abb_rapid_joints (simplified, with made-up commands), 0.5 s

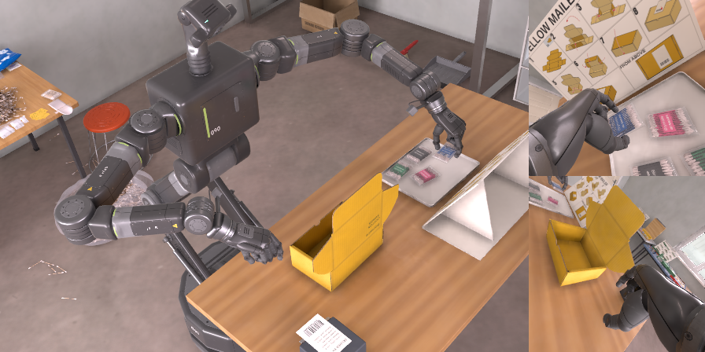R joints 78 72 -76 117 81 -44 6, 469 -227 170, 14 11 -98, 75 64 18, 39, tips 15 9 124, 15 84 125, 6 44 74, -10 40 66, -22 39 59. L joints 69 75 -75 83 76 -44 16, 527 503 76, 0 -2 -100, -100 -7 0, 33, tips 15 -14 124, 16 -79 126, 6 -45 63, -10 -43 56, -22 -42 51. Torso joints 267. Base. Camera 1311 -856 1381, -59 46 -66, 69 71 -11
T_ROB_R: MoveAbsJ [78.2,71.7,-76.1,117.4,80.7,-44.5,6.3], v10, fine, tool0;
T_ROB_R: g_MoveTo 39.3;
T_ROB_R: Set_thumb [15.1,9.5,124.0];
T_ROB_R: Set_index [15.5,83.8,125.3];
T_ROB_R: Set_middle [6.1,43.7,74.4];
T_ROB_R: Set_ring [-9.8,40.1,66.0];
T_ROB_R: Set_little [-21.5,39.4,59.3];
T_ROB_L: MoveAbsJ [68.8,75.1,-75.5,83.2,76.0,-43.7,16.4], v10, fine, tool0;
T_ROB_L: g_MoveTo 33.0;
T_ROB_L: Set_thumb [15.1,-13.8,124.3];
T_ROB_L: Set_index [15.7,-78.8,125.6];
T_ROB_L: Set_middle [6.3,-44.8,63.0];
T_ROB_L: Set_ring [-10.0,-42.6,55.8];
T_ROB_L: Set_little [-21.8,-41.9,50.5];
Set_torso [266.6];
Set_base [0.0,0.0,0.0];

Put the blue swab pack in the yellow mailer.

T_ROB_R: MoveAbsJ [78.1,71.7,-76.2,117.4,80.6,-44.4,6.4], v10, fine, tool0;
T_ROB_R: g_MoveTo 39.0;
T_ROB_R: Set_thumb [15.2,9.6,124.0];
T_ROB_R: Set_index [15.4,83.5,125.2];
T_ROB_R: Set_middle [6.1,43.7,74.3];
T_ROB_R: Set_ring [-9.8,40.1,65.6];
T_ROB_R: Set_little [-21.3,39.3,58.8];
T_ROB_L: MoveAbsJ [73.4,74.0,-76.8,104.7,60.0,-55.2,42.3], v300, fine, tool0;
T_ROB_L: g_MoveTo 18.0;
T_ROB_L: Set_thumb [16.9,-35.7,120.3];
T_ROB_L: Set_index [16.8,-57.8,122.1];
T_ROB_L: Set_ring [-10.1,-42.9,55.7];
T_ROB_L: Set_little [-21.1,-41.1,51.1];
